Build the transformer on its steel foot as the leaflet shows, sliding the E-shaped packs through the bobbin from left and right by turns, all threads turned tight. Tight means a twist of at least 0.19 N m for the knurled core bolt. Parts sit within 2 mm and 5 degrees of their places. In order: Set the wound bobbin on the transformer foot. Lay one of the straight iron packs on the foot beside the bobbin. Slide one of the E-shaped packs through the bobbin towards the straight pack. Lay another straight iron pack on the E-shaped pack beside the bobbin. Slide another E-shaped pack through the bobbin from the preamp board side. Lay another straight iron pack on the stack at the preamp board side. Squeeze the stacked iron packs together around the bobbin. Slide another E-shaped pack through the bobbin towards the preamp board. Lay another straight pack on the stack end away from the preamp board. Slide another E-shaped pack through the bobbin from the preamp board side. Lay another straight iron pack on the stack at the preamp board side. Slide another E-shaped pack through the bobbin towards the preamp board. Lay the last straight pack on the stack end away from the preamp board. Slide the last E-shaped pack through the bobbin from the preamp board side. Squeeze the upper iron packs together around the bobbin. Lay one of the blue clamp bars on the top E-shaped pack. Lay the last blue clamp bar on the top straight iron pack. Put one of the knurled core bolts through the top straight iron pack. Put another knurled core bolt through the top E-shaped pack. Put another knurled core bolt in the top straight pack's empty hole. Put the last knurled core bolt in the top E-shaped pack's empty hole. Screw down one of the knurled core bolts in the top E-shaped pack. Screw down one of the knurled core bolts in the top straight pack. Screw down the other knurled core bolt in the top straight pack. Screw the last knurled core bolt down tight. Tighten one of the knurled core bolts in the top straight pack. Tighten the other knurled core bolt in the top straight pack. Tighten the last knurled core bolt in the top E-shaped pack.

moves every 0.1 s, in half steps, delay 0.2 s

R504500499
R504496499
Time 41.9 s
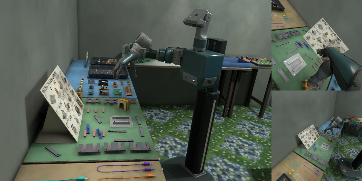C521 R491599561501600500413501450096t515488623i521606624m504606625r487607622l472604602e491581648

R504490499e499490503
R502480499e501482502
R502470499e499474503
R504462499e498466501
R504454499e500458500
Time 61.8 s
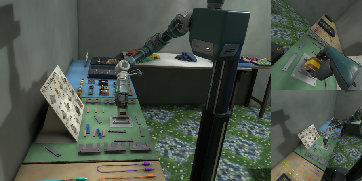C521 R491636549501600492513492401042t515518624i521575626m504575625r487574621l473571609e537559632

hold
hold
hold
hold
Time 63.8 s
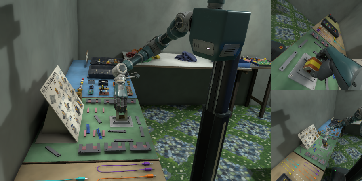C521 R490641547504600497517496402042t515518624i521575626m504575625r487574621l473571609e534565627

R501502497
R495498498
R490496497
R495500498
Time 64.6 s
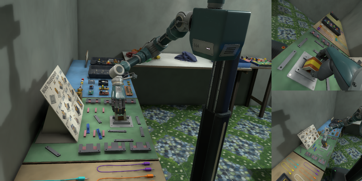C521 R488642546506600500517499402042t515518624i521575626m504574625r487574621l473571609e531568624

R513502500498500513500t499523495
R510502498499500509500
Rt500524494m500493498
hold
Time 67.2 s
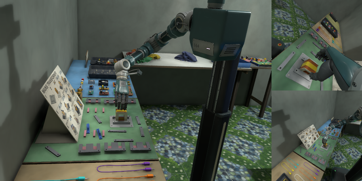C521 R490634546495600498518499402058t515510625i521583626m504583625r487583621l473586609e533560630

Rt500498500i499504500m500495498r500499500
Rt500491501i498511501m500481489r500485495l501493501
Rt500484500i496516500m502464469r502463477l504470495
Rt500482498i495516498m502469461r502461458l507454472
Ri496510497m502484464r500476457l505465457
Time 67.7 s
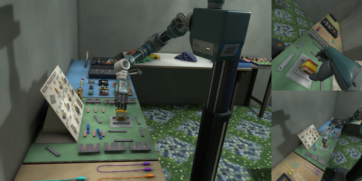C521 R490634546495600498518499402062t515503625i520592627m504568618r488572618l473581610e533560630

Rt500494498i498505498l502487459
Rm500499492r500499487l500500479
Rm500499497r501500495
Rt500499500r501501497l500500498
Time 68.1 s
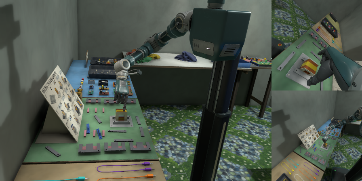C521 R490634546495600498518499402070t515489623i515603625m506544576r489540571l479538564e533560630

Rr501500498
Rr500500499
Rr500500499
hold
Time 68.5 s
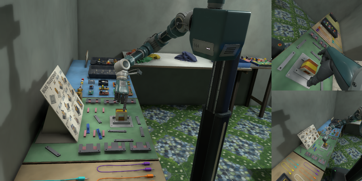C521 R490634546495600498518499402071t515487623i515603625m506543574r490540567l478539560e533560630

R501498497500502500500t500507502i500498501
R489498500499514498500t500512502i500492501
R471498502499530498500t500515500i500488500
R451500505499548498500t500511497i500488496
R436498504499564498500t500509493i500489490
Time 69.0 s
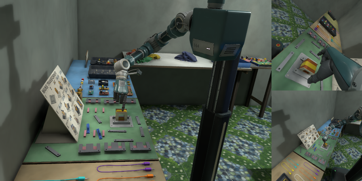C521 R488634546496600498510499401058t515497625i515597626m506543574r490540566l478539560e533561630

R425500506499574498500t500510486i500489483
R421502505499578498500t501510486i501490487
R419518506499578498500t501510489i501490493
R421538505499578498500t501512495i501490498
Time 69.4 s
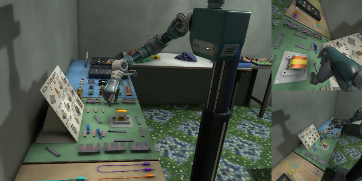C521 R473635548498600500463499407034t516512614i515579611m506543574r490540566l478539560e534563629

R432566506499568498500t501508498i501495499
R446582505500554500500t500503500i500497500
R467574502500538500500
R483552500500524500500
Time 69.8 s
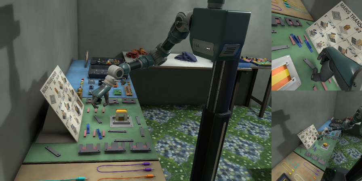C521 R457645549501600500421500439017t517524606i517570607m506543574r490540566l478539560e538579617

R494526500503512501500
Rt501502499i501496499r500500499l501500499
Rt500500499i500499500r499500500
Rt500500499i500498499
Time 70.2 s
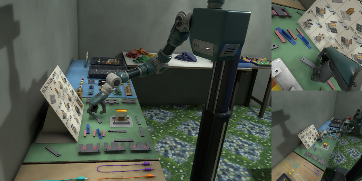C521 R453655549501600500412501452018t516523607i517569608m506543574r490540566l478539560e540587606

Rt500501500i499501500
Ri500501500
Rr501500500
Rt500501500
hold
Rl500500501
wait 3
R508510493
R512522487
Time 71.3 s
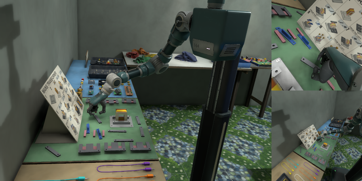C521 R453655549501600500412501452014t517526606i517568607m506543574r491540566l479539560e540587606

R513528489
R509528495
R505522496
R504514499
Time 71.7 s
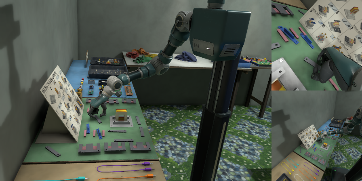C521 R454659548501600500412501452014t517526606i517568607m506543574r491540566l479539560e541589604

hold
hold
hold
hold
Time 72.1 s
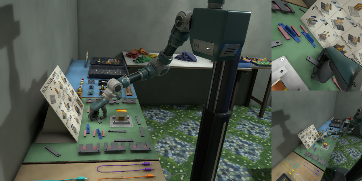C521 R454662547500600500412500452014t517526606i517568607m506543574r491540566l479539560e541590603

hold
Rt501505500i500496501
hold
R504502501500500500500
Ri501495500
Rt500501500
Rt500501500i501495500
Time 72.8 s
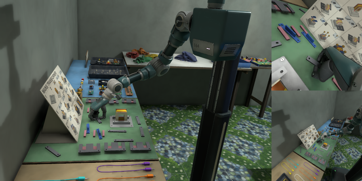C521 R454662547500600500412500452008t518531606i518565608m506543574r491540566l479539560e541590603

Rt500502500i500496500
Rt500503500i500496500
Rt500499500i499500500
Rt500501499i500498499m500501499r500500499l500500498
Rt501503498i501496498m500500497r500500497
Rm500500497l501500497
Rt500504499i501495499m500500497r500500497
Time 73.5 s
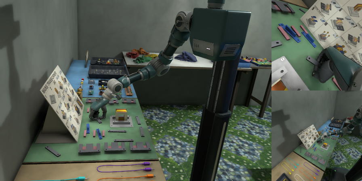C521 R454662547500600500412500452005t518532606i518561607m506543573r491540565l479539559e541590603

Rm500500497r500500497l501501497
Rm500500497
Rm500500497r499500497l500500498
Rm500500497r499500497l500500498
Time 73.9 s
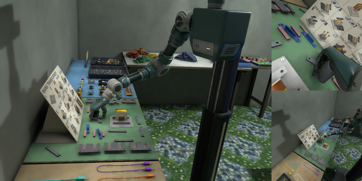C521 R454662547500600500412500452004t518533606i519560607m506543569r491540561l479540556e541590603

R503496501
R503484501m500500497r500501498l500501498
R506466500500496500500
R510450498501492502500
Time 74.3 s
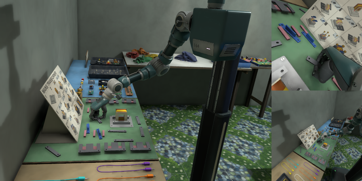C521 R455661548501600500412500452004t518533606i519560608m506543566r490540558l479540553e541590603

R518432498501482502500t500505498i500495498m500501499r500501499l500501499
R529412498500470500500
R544408499500454500500e479430576
R561422497499440498500i501495497m500501500r500501499e473416578
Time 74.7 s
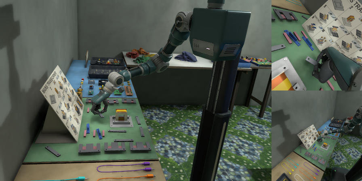C521 R457649547499600500418500443004t518533607i518559608m506544563r490541557l478541552e541586609

R568444494499432498500e467414567
R568470494499428498500e468426548
R570490494499428498500
R569496496499428498500
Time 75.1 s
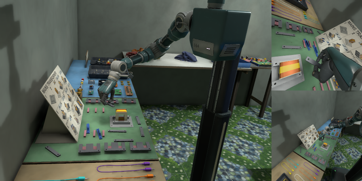C521 R470635547500600500450500413005t517533607i518559608m506545563r490542556l478541551e536570625

R567500497499432498500r499501500
R560504495498438501500
R545514496498454501500
R525526497499476498500
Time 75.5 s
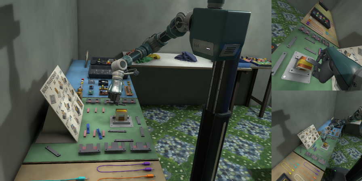C521 R484635547501600500499500400005t517533607i518559608m506545563r490542556l478541551e531561629

R510524498501492497500
R504512499
hold
hold
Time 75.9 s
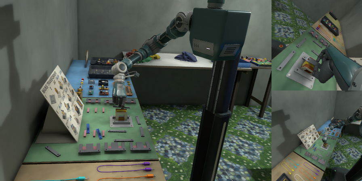C521 R488639546501600500516500401005t517533607i518559608m506545563r490543556l478541551e531563627

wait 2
R503508501
R504516501
R506518498
R504514499
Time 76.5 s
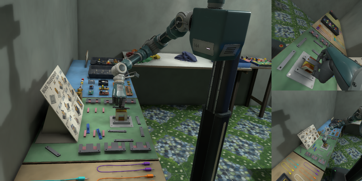C521 R488641546501600500515500401005t517533607i518559608m506545563r490543556l478541551e531564627

R504508499
hold
hold
Rt500503499i500497499
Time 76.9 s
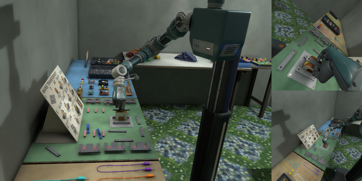C521 R489643546501600500515500401005t517533607i518559608m506545563r490543556l478541551e532566626

Rt500500501i500499500
Rt500499500i500501500
Rt500498500i500502499
Rt500497501i500503500
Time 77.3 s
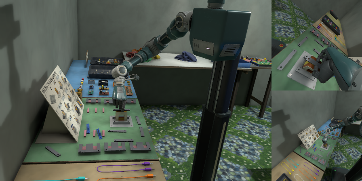C521 R489643546501600500515500401005t517533607i518560608m506545563r490543556l478541551e532566626

R502500499t500496500i499504500m500500501
Rt500496500i499506500m500499505r500499504l500499504
Rt500497499m500498507l500499503
Ri500502500m500499507r500498507l501497504
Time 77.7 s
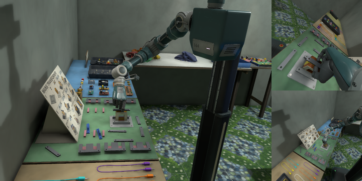C521 R489643546501600500515500401010t517529607i518564608m506545564r490543556l478541552e532566626

Rm500500506l501498503
Rr500499505l501499503
Rr500500502
Rm500500501r500500502l501500502
